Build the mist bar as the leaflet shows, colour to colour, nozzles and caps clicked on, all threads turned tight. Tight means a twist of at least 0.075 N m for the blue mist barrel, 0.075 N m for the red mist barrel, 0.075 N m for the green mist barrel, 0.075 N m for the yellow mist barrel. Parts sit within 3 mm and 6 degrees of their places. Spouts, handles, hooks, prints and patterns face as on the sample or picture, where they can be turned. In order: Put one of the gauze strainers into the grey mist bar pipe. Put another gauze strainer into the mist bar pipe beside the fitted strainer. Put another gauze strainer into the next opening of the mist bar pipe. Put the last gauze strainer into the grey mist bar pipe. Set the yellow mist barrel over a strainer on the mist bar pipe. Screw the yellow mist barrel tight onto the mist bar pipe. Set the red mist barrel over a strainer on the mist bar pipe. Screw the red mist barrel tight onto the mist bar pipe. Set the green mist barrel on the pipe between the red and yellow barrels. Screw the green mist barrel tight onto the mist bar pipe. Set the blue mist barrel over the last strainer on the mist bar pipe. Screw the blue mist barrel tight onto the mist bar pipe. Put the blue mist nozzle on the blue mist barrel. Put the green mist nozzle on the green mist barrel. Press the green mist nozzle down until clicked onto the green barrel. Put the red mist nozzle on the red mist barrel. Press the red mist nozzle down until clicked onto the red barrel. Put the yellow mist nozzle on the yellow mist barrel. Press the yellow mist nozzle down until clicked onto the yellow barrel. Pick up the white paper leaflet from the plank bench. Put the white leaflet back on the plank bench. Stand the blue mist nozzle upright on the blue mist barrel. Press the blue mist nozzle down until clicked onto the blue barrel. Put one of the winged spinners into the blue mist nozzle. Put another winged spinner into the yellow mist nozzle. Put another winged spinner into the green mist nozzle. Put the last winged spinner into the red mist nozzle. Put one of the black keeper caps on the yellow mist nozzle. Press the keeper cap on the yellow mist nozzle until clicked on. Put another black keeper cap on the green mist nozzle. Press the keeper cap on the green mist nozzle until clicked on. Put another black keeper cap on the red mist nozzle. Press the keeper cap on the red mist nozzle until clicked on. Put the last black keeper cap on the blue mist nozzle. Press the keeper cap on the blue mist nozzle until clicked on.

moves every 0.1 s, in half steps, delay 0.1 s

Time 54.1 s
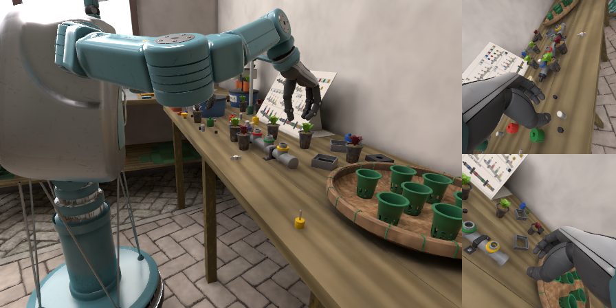C520 R545536423500600500593500537030t515524625i524569625m506569625e482505356 L470554539500600500404500527029t515475624i524431625m506430625e391531582

L500518500
hold
hold
hold
L498514501
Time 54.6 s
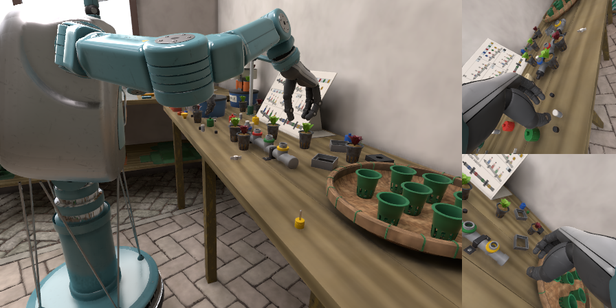C520 R545536423500600500593500537030t515524625i524569625m506569625e482505356 L470557539500600501403500526029t515475624i524431625m506430625e389533581

L498532501497498499500
L498544501
L499546498500500500500
L500542500
